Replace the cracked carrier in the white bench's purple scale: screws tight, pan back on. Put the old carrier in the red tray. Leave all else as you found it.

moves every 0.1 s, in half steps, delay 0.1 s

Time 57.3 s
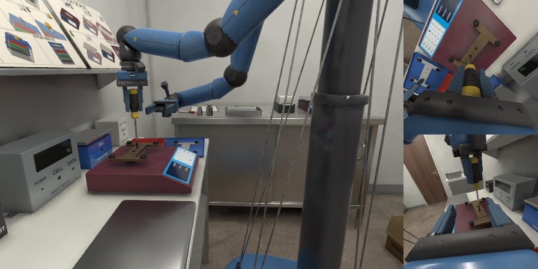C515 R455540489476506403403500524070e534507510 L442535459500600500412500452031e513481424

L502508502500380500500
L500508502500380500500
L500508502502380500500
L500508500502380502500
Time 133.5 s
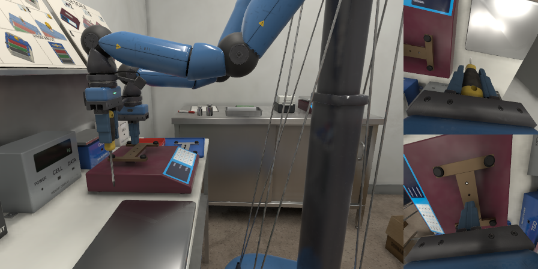C515 R442562456500600500400500507000e516501485 L441544401500600500493500400032e521494396

R500500500500500500540
R500500500500500500540
R500500500500500500540
R500498500500500500533
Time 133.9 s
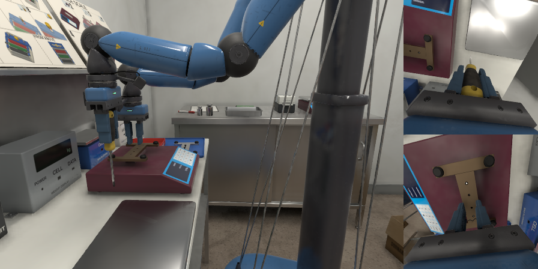C515 R442563456500600500400500507032e516501485 L441544401500600500493500400032e521494396

hold
hold
hold
R502502500
R502516500
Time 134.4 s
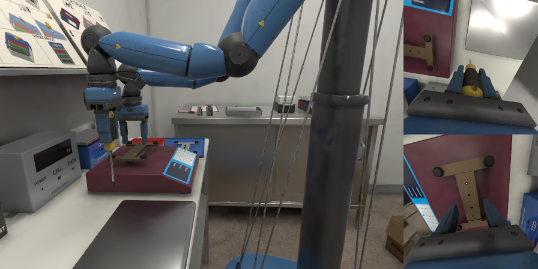C515 R442563456500600500400500507058e516501485 L441544401500600500493500400032e521494396

R502532500
R500534500
R500528500
R500516500
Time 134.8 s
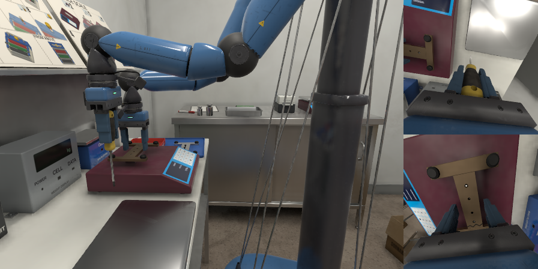C515 R442570456500600500400500507058e516500485 L441544401500600500493500400032e521494396

hold
hold
R502500502500500500460
R502500502500500500460
R500500500500500500460
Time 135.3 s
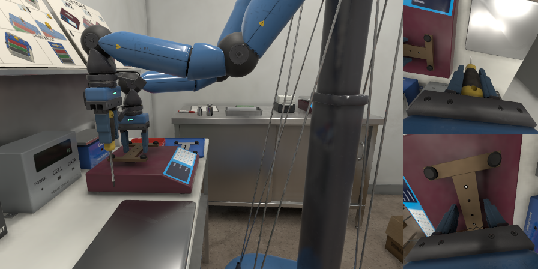C515 R442570456500600500400500507058e516500485 L441544401500600500493500400032e521494396

hold
R500498500500500500460
R500498500500500500490
R500496500500500500490
R500482500500500500490
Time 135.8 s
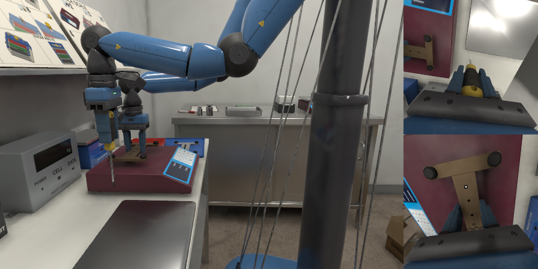C515 R442570456500600500400500507040e515500485 L441544401500600500493500400032e521494396

R500468500
R502464500
R502466500
R502478500
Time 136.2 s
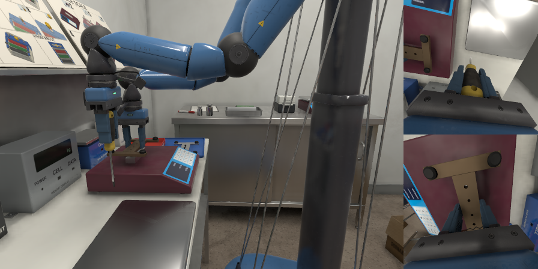C515 R442565456500600500400500507040e516500485 L441544401500600500493500400032e521494396

hold
R500498500
hold
hold
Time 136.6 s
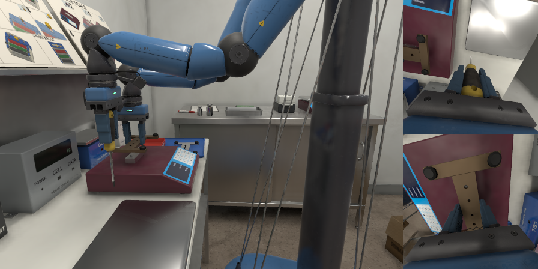C515 R442563456500600500400500507040e516500485 L441544401500600500493500400032e521494396

hold
R499492523
R498488548
R496494573498498500500
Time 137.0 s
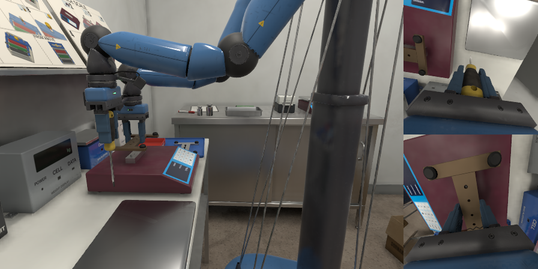C515 R441562459500600500400500507040e516501486 L441544400500600500493500400032e521494396

R495504594
R493510606500498500500
R493510606502496500500
R493508604
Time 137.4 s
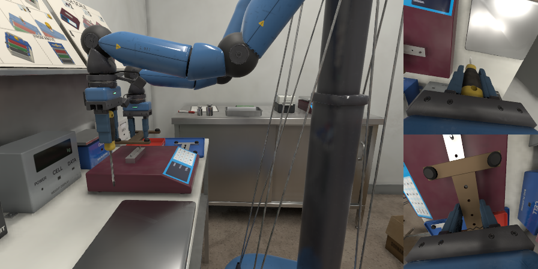C515 R440563480500600499400500505040e519503493 L441544401500600500493500400032e521494396

R493508604500498502500
R493508604500496502500
R493510604
R488516603502498500500
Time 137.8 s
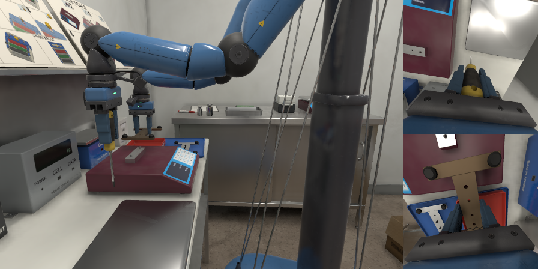C515 R439566503500600499400500502040e519503500 L441544400500600500493500400032e521494396

R486524600
R480536593
R479546579
R484548549
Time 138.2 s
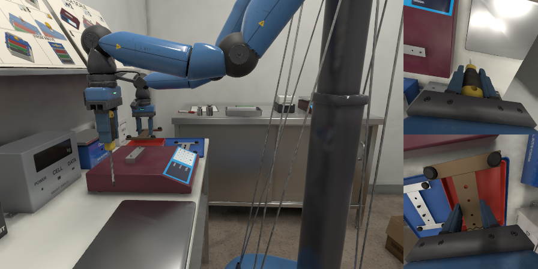C515 R435574526500600500400500502040e511499509 L441544401500600500493500400032e521494396

R492542520
R499524504
hold
hold
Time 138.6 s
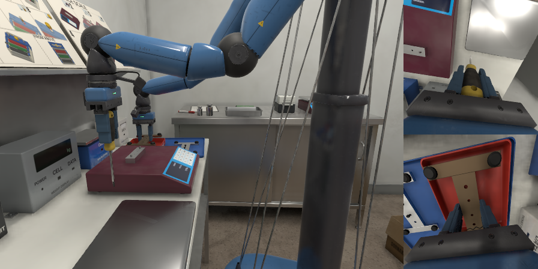C515 R434581529500600500400500502040e507496511 L441544401500600500493500400032e521494396

hold
hold
hold
R498498498
hold
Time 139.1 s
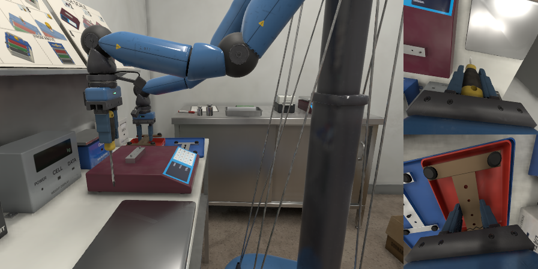C515 R434581529500600500400500502040e507497511 L441544401500600500493500400032e521494396

hold
R500498500
hold
hold
R504514499
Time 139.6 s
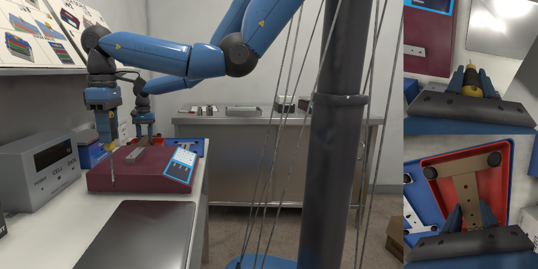C515 R433581529500600500400500502040e507496511 L441544401500600500493500400032e521494396

R506530499500498500500
R504534499
R502530500
R500524500
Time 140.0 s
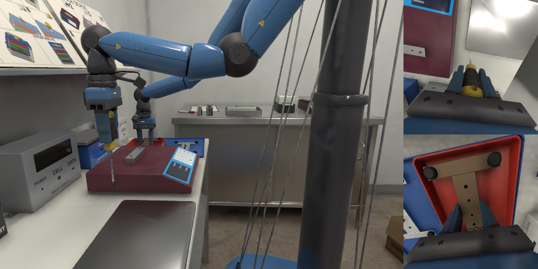C515 R434588529500600500400500501040e504494512 L441544401500600500493500400032e521494396

R500516500
R500506500
R502500500
hold
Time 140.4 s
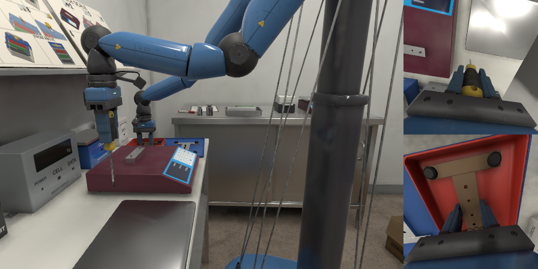C515 R434590529500600500400500501040e501492512 L441544401500600500493500400032e521494396

hold
R502502500500500500518
hold
hold
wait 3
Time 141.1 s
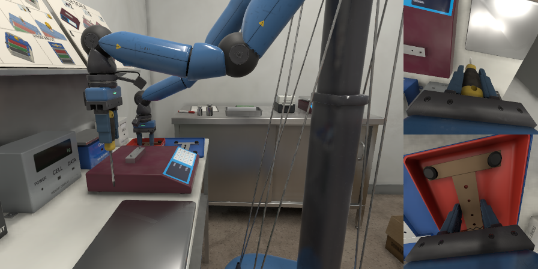C515 R434591529500600500400500501057e502493512 L441544401500600500493500400032e521494396

R500496500
R498476500
R502454500
R516440500
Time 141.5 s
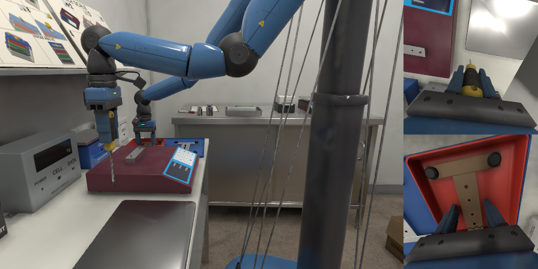C515 R434587529500600500400500501058e505495511 L441544401500600500493500400032e521494396

R539438499
R566458500
R588484499
R598498498
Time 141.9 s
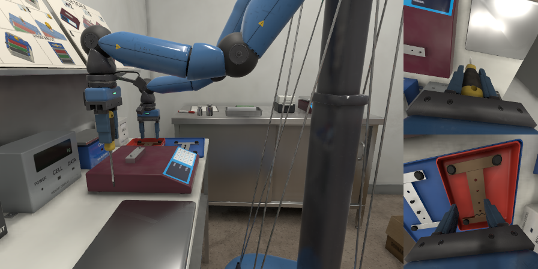C515 R442577528500600500400500501058e518502509 L441544401500600500493500400032e520494396

R598500498500502500500
R598500498
R596500499
R592504498
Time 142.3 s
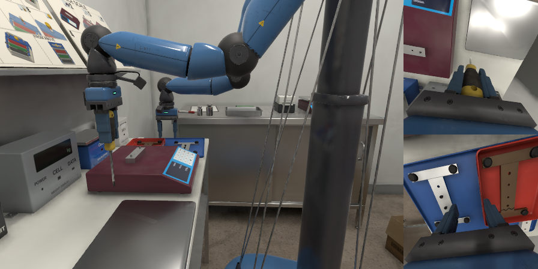C515 R463576528499600500400499502058e539509504 L441544401500600500493500400032e521494396

R582512498
R551526501
R518536500
R502526500
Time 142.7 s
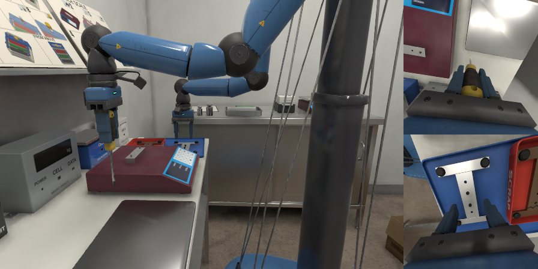C515 R479579528499600500400499502058e554510500 L441544400500600500493500400032e521494396

hold
hold
hold
hold
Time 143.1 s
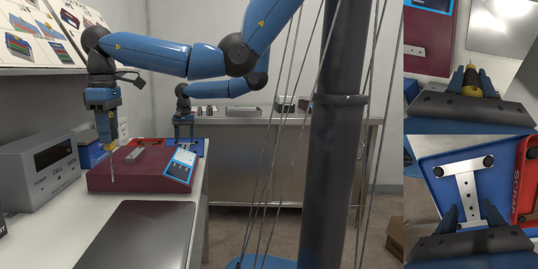C515 R479583527500600500400500502058e553510500 L441544401500600500493500400032e521494396

hold
R502498502
hold
hold
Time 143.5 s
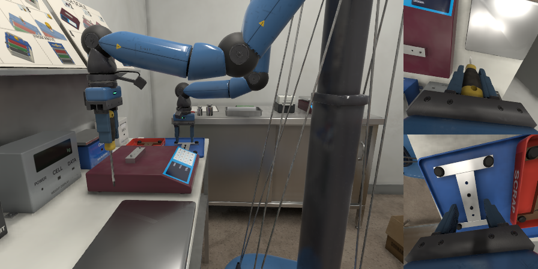C515 R480582528500600500400500502058e554510500 L441544401500600500493500400032e521494396

hold
R502520500
R502538498
R500540498
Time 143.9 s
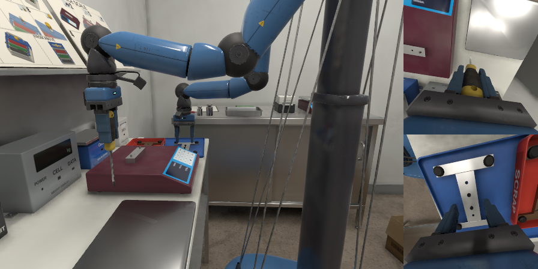C515 R480584528500600500400500502058e553510500 L441544401500600500493500400032e521494396

R500532500
R500518500
hold
hold
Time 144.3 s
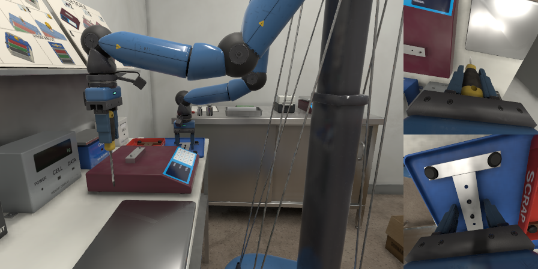C515 R480591527500600500400500502058e552510501 L441544401500600500493500400032e521494396

R500498500500500500460
R500500500500500500460
R500500500500500500460
hold
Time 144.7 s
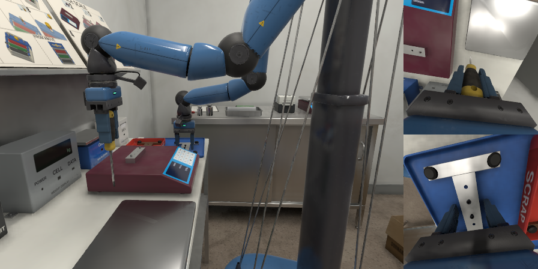C515 R480591527500600500400500502058e552510501 L441544401500600500493500400032e521494396

R500500500500500500460
R500500500500500500490
R500496502500500500490
R500484502500500500490
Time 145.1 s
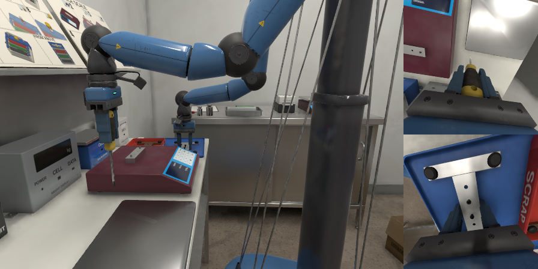C515 R480591527500600500400500502040e552510501 L441544401500600500493500400032e521494396

R500470500
R500464500
R502466500
R502478500
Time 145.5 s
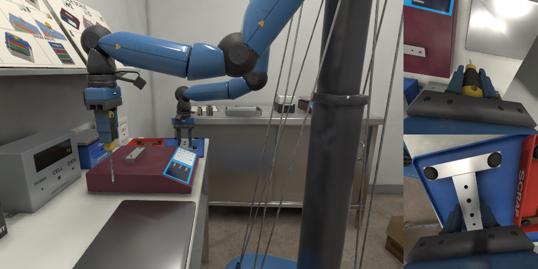C515 R479585528500600500400500502040e553510500 L441544401500600500493500400032e521494396

hold
hold
hold
hold
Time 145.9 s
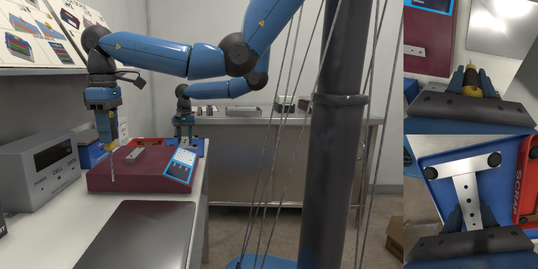C515 R480584527500600500400500502040e553510500 L441544401500600500493500400032e521494396

hold
R502472500
R500442498
R496420493
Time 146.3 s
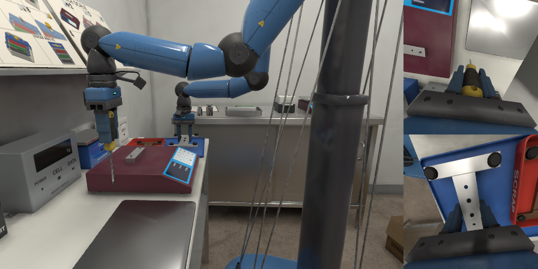C515 R480580527500600500400500502040e554510500 L441544401500600500493500400032e521494396

R491414479
R477434452500502500500
R460460425498504500500
R453478412498504498500
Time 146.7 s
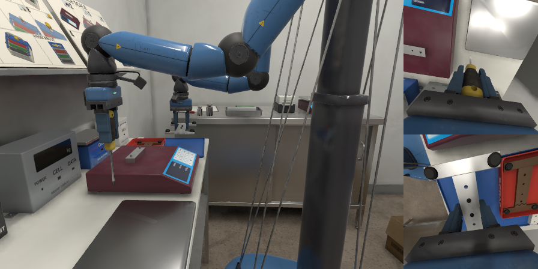C515 R476564520500600501400500503040e554510500 L441544401500600500493500400032e521494396

R451486409
R450488407500502500500
R452488406498504502500
R455490408
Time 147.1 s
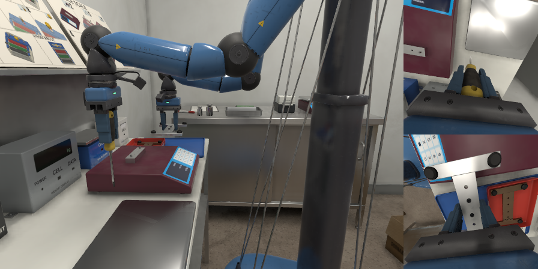C515 R465562500500600501400500505040e546510500 L441544401500600500493500400032e521494396

R453494408498502500500
R452496406
R452496406
R450498407
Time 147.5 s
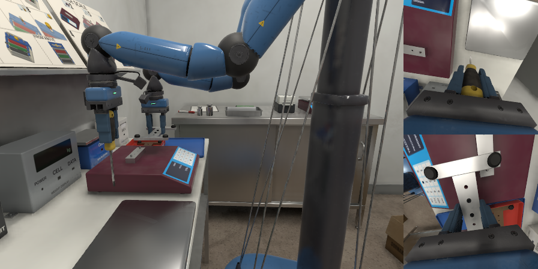C515 R455561480500600500400500507040e534508496 L441544401500600500493500400032e521494396

R451500409
R456502414
R462504424
R476516450
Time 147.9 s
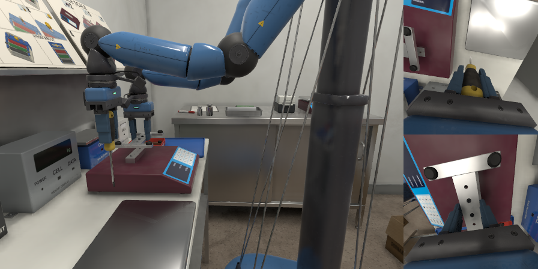C515 R444562461500600500400500507040e521503489 L441544401500600500493500400032e521494396

R489526478
R497518495
R500504500
hold
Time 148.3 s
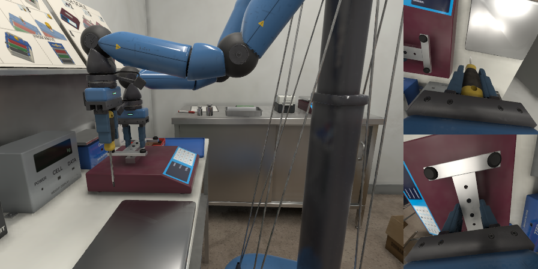C515 R442566456500600500400500507040e516501485 L441544401500600500493500400032e521494396

hold
R500500500
R500506500
R500512500
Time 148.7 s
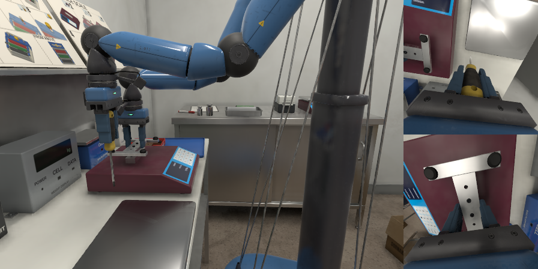C515 R442566456500600500400500507040e516501485 L441544401500600500493500400032e521494396

R500512502
R500510502
R500510500
R502508500
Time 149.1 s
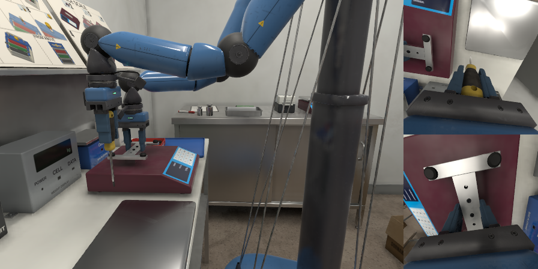C515 R442569456500600500400500507040e516500485 L441544401500600500493500400032e521494396

R500502500
hold
R502500500
hold
R502502500500502500518
hold
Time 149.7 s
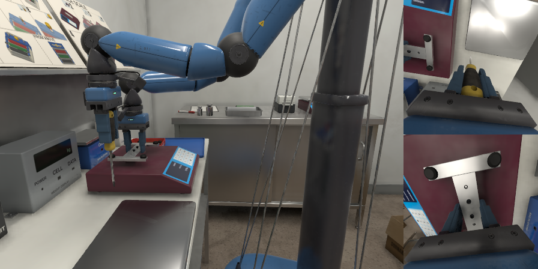C515 R442570456500600500400500507040e516500485 L441544401500600500493500400032e521494396

hold
hold
hold
hold
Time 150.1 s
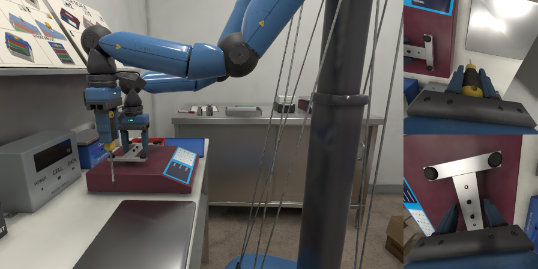C515 R442571456500600500400500508058e516500485 L441544401500600500493500400032e521494396

R500494502
R500470502
R500446502498500500512
R505442513482500502500
R512450526464502504500
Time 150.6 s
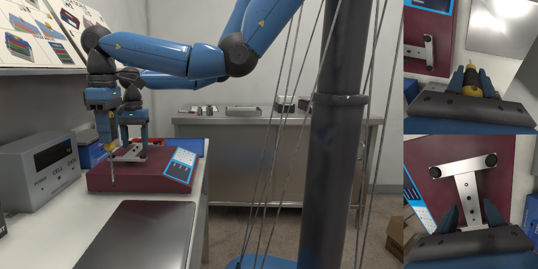C515 R442563456499600497400499508058e518502487 L441544400500600500493500400032e521494396

R518464535454504506500
R519474539448506508500 L501496506500498500500
R517480539444506508500 L499484523500486500500
R515480538444504508500 L498468544500472500500
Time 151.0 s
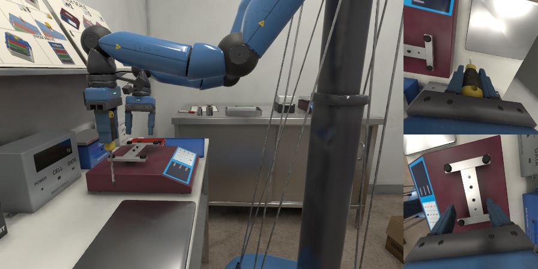C515 R445556463494595468401498511070e527506495 L441544401500600500494500400032e520494396

R515478538446504508500 L497454566500466500500
R515478538446506508500 L494448581500466500500
R517478539444506508500 L496454591500466500500
R518476541444504508500 L500464598500466500500
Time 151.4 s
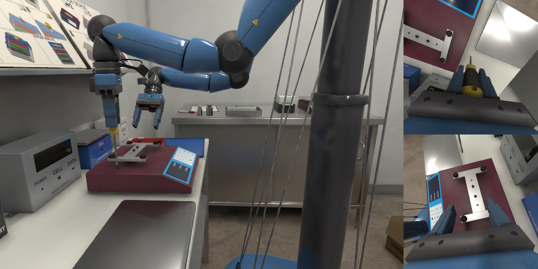C515 R448551471487573433401496516070e536508502 L440535414500600500517500402032e518492402

R518474541446504508500 L503478602500466500500
R516472542446504508500 L505488602500466500500
R516472542446504508500 L506496597502466500500
R516472544450504507500 L506500589502466500500
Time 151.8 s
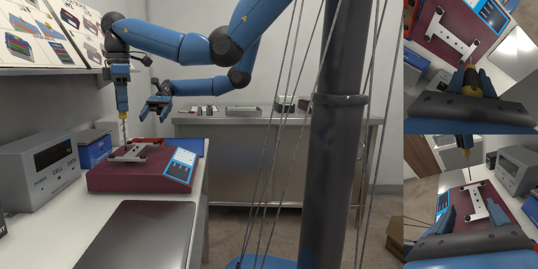C515 R452545480480538410402497521070e537508506 L441530437500600499542499409032e515487412

R513478538460504505500 L504510563500466500500
R508482527472504504500 L502518534500470502500
R505490513484502504500 L501514512502482502500
L502504502
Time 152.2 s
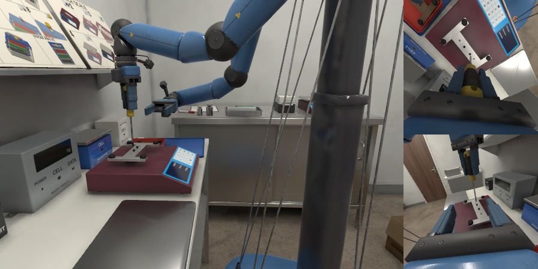C515 R455540489476508403403500525070e535507510 L441532451500600499564499423032e514484419

hold
L502498500500500500500
hold
hold
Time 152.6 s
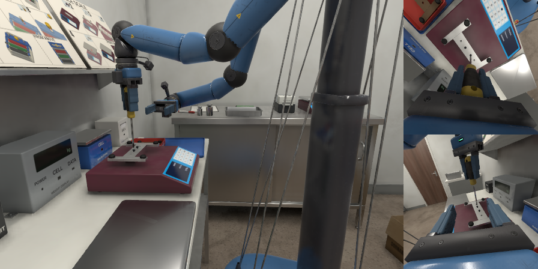C515 R455540489475505403403499525070e535507510 L442533451500600500566500425032e514485419

L500504500
L500506498500492500500
L500504498500452500500
L500500498500408500500
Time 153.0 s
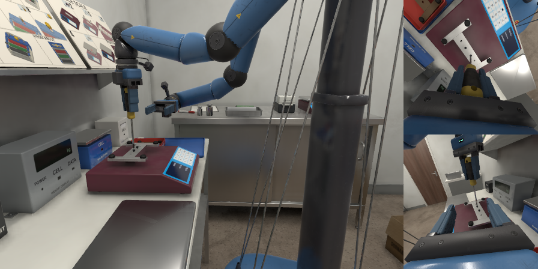C515 R455540489475505403403500525070e535507510 L442534451500600500571500430032e514484419

L500498500500390500500
L500500500500394500500
L500506500500434500500
L500512500500486500500
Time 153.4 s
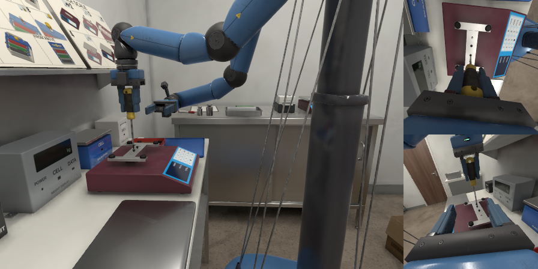C515 R455540489475506403403500525070e535507510 L441534451500600500600500492032e514484419

L500510500500542500500
L502506498500586500500
L502506498500604500500
L500504500498608500500
